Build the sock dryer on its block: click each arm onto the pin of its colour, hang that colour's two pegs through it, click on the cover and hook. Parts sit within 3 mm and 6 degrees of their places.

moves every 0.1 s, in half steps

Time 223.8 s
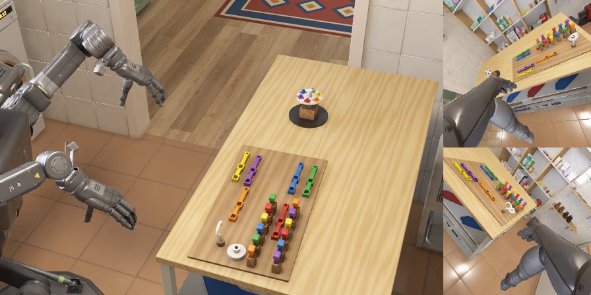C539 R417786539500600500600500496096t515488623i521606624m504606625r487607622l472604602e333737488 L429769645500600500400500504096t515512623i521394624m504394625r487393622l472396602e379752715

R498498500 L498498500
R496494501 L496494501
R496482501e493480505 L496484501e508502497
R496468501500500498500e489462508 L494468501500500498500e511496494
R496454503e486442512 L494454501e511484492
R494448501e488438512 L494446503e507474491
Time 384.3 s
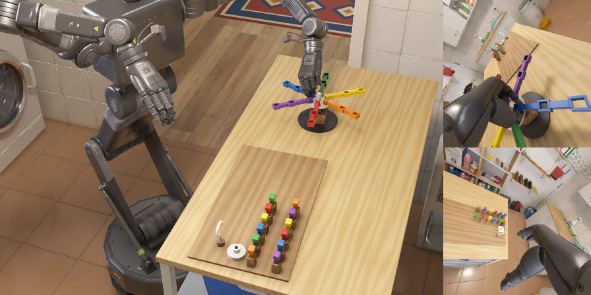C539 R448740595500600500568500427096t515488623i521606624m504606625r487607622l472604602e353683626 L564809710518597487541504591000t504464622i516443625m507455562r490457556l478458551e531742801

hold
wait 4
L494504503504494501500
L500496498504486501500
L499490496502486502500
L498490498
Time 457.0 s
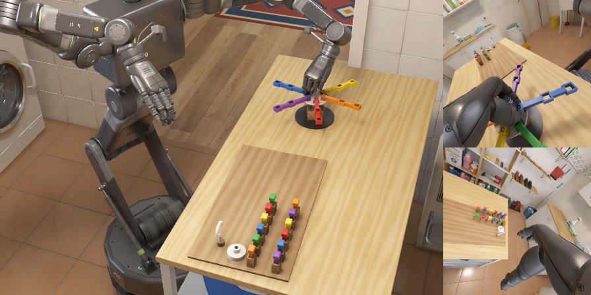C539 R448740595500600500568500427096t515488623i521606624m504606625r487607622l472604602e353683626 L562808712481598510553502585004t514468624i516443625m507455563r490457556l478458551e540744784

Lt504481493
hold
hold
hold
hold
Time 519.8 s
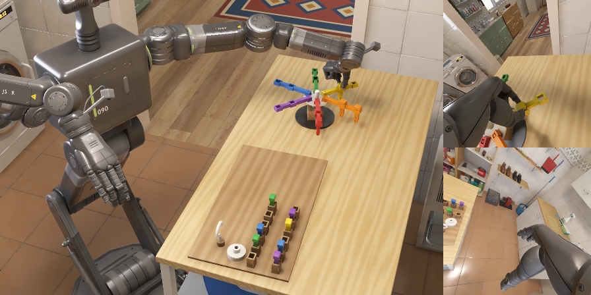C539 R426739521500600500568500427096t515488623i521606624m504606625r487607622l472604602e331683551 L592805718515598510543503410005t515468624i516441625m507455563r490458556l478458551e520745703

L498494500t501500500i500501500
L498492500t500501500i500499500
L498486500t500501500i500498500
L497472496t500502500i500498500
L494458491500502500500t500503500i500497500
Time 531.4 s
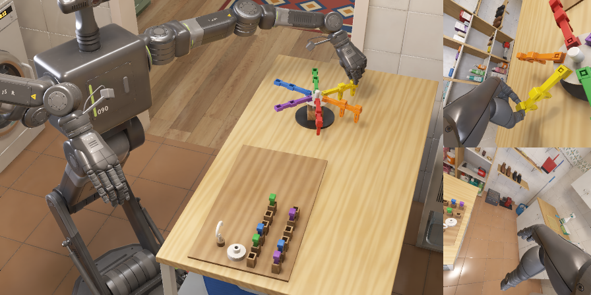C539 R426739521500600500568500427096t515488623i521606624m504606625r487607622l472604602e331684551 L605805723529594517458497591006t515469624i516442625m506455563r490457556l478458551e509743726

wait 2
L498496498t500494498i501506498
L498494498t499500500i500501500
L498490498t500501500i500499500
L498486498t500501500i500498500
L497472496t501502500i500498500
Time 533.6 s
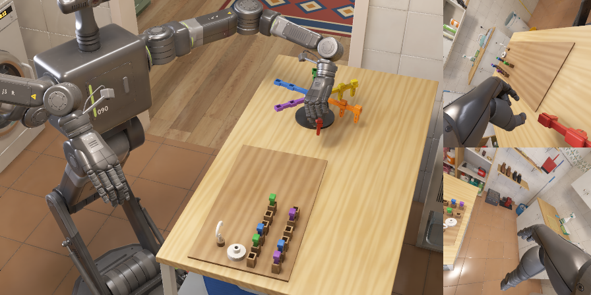C539 R426739521500600500568500427096t515488623i521606624m504606625r487607622l472604602e331684551 L564798654520597484569498573017t515476624i515430626m507457574r490460566l478461559e511740723

L427506374503572506500
L427506374505572505500
L426508372505572503500e542500386
L428506372505568503500e538498372
L426506372505566503500e529498366
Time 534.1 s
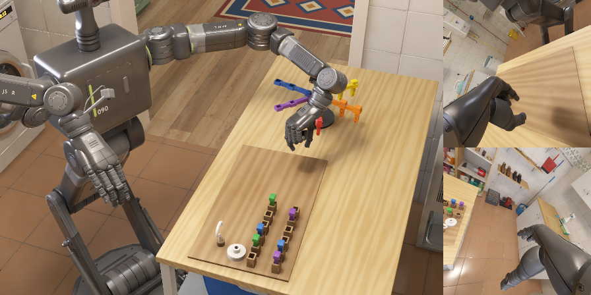C539 R426739521500600500568500427096t515488623i521606624m504606625r487607622l472604602e331683551 L546800624505598480597499523017t515476624i515430626m507457574r490460566l478461559e521740698

L429506374504562501500e518500361
L429506378504558501500
L432504383504552499500
L439508399502544500500
L447512411502536500500
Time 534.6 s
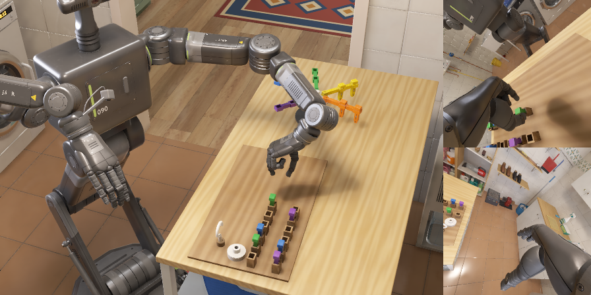C539 R426740520500600500568500427096t515488623i521606624m504606625r487607622l472604602e331683551 L530802597497598483598500480017t515476624i515430626m507457574r490460566l478461559e522742666

L458520432502528500500e479510408
L467530449502522500500e477510425
L481534469
L490532486
L498520498
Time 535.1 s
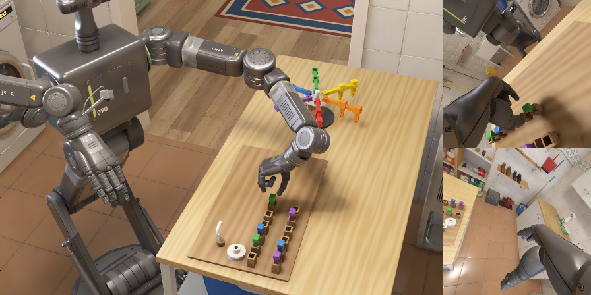C539 R426740520500600500568500427096t515488623i521606624m504606625r487607622l472604602e331683551 L524809588494599485595500468017t515476624i515430626m507457574r490460566l478461559e518745651

L500508502
hold
hold
hold
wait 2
L499498506
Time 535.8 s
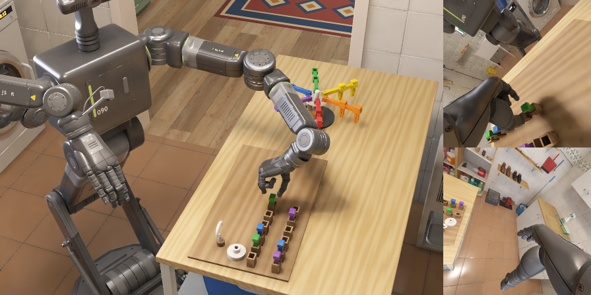C539 R426740520500600500568500427096t515488623i521606624m504606625r487607622l472604602e331683551 L525810588494599484595500468017t515476624i515430626m507457574r490460566l478461559e518746650

hold
hold
hold
L503510504t500499500i500504499
L503522504t500496500i500507499
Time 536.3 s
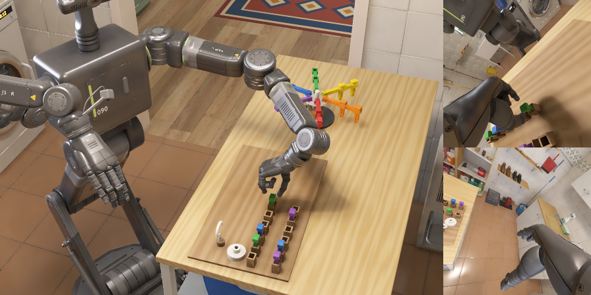C539 R426740520500600500568500427096t515488623i521606624m504606625r487607622l472604602e331683551 L525811588495599484595500468016t515475624i515432625m507457574r490460566l478461559e518746651

L502526502500500498500i500506500
L500516502t500496500i500504500
Lt500496500i500504500
L498500502i501505500
Lt500496500
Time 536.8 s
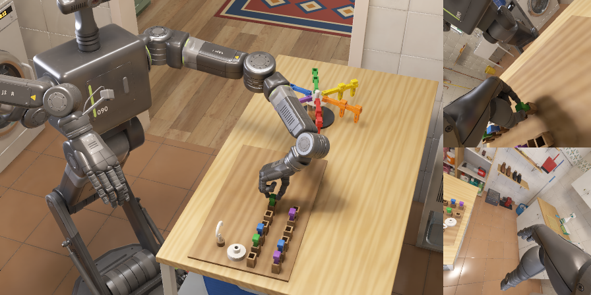C539 R426740520500600500568500427096t515488623i521606624m504606625r487607622l472604602e331683551 L525814588495599484595499468007t515470624i516440626m507457574r490460566l478461559e518748651

L498496500t500499500
L498480502t500496499i500504499
L498460502t501491498i501509497m500500497r500500497l501500498
L501434506500498500500t501488496i502512495
L503422516500494500500m500500497r500500497l501500497e512462526
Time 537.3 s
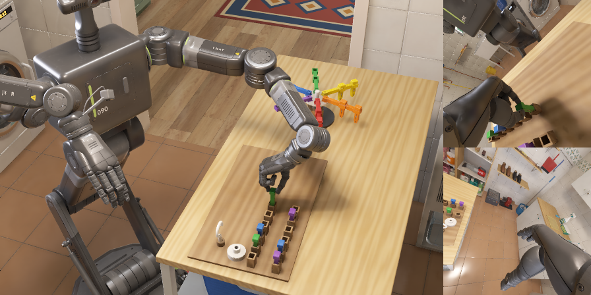C539 R426740520500600500568500427096t515488623i521606624m504606625r487607622l472604602e331683551 L525808589495599484595499468005t515469624i516441625m507457571r490460564l479461558e518745652

L514428550500474500500t501487496i502512496m500500497r500500497e523460579
L527446591500454500500m500500497r500500497l500500498e529464629
L539464623500434500500m500500497r500500497l500500498
L541474635498424500500m500500497r500500497l500499498
L538484634498420502500
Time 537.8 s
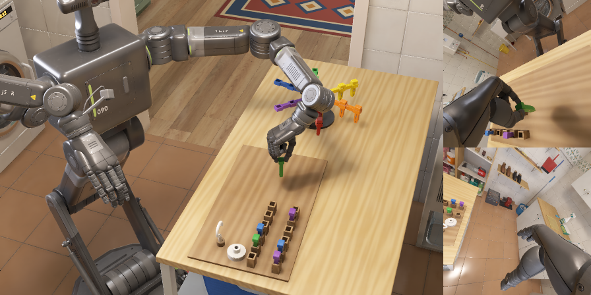C539 R426740521500600500568500427096t515488623i521606624m504606625r487607622l472604602e331683551 L533796612503599484599499513004t515468624i516441625m507456567r490460559l479460554e523738682

L537484626498418500500m500500497r500499497l500499498
L533484616500418500500
L533484612500418500500
L532484606500420500500t502487497m500499498r499499499l500499498
L532484606500418500500
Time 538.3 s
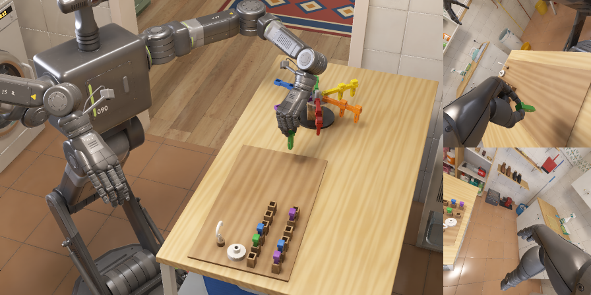C539 R426739521500600500568500427096t515488623i521606624m504606625r487607622l472604602e331683551 L542793639513598489570499571005t515468624i516441625m507456563r490459557l478459551e513739719

L531486604500418500500
L531486602500418500500r500498499e423514598
Re500506500 L530486598502420500500e423520584
L530486598502420500500
L530484598502418500500
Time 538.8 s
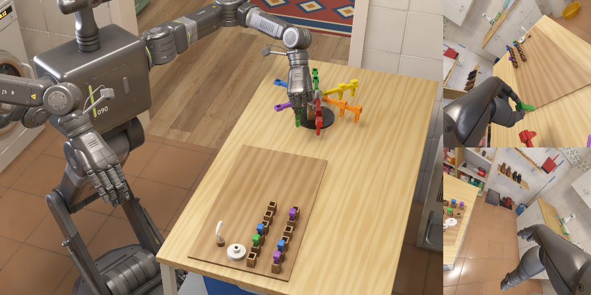C539 R426739521500600500568500427096t515488623i521606624m504606625r487607622l472604602e331684551 L550790663517598499511499599005t515468624i516441625m507455563r490457556l478458551e496742741

L532486598502418500500
L532486598502418500500
L535486600500420500500e441506536
L535486604500418500500e446504531
L538484605502418500500e455504524
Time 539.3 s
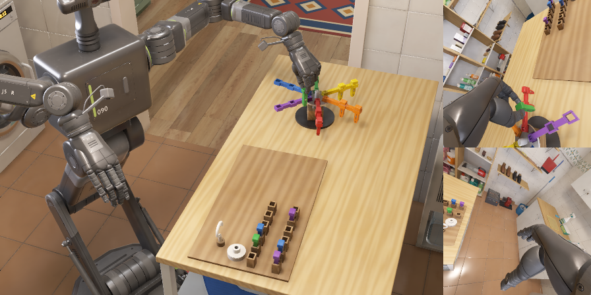C539 R426739521500600500568500427096t515488623i521606624m504606625r487607622l472604602e331684551 L558787688514599510447499585005t515468624i516441625m507455563r490457556l478458551e481744751

L538484609502418500500e464498518
L539484611502418500500e474498512
L539486613502420500500
L541484613502424500500
L538484607502434500500
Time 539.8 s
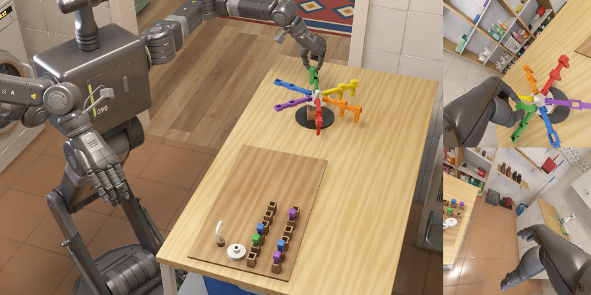C539 R426739521500600500568500427096t515488623i521606624m504606625r487607622l472604602e331684551 L566784713505598517409498542005t515468624i516441625m507455563r490457556l478458551e475743754

L534488596502444500500
L527494579502456500500
L522504561502466502500e510500498
L514516538502480502500e508502499
L509524519502490500500e504504499
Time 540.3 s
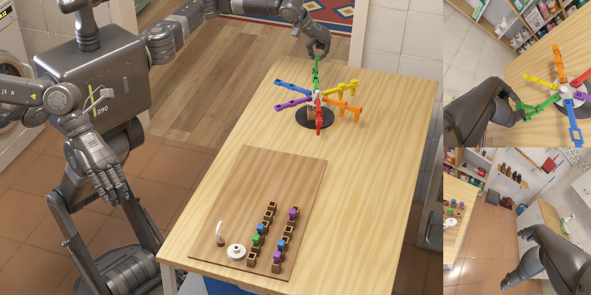C539 R426739521500600500568500427096t515488623i521606624m504606625r487607622l472604602e331684551 L572785732498598518400497508005t515468624i516441625m507455563r490457556l478458551e476742754

Le500500502
L500508498
hold
L499498496
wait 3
L501498494
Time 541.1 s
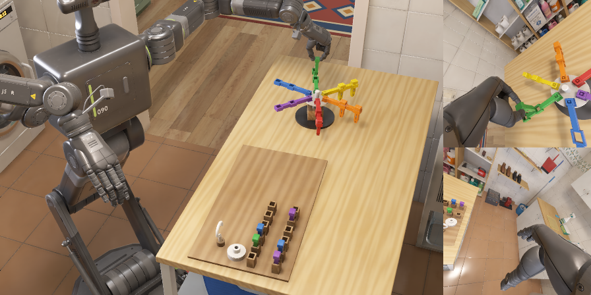C539 R426739521500600500568500427096t515488623i521606624m504606625r487607622l472604602e331684551 L573787732499598519400498507005t515468624i516441625m507455563r490457556l478458551e476742754

L501498492
hold
hold
hold
L501504496500498502500
L501510494500496502500
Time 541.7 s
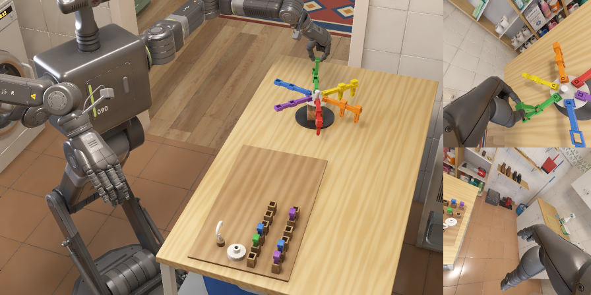C539 R426739521500600500568500427096t515488623i521606624m504606625r487607622l472604602e331684551 L573787732499598519400497507005t515468624i516441625m507455563r490457556l478458551e477742754

L501516494500496502500
L499518496
L500524498
L498530498
L498540498
